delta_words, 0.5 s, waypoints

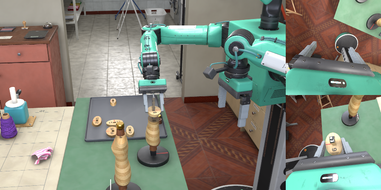R 41 655 1213, 7 77 -64, -99 -1 -12, 52. L 256 487 879, 0 100 0, -26 0 97, 110. Base. Camera 1714, 0 44 90, 100 1 0

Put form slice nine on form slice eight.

R down 25 tipaway 0 close 18 L right 1 tipaway 0 B500500500
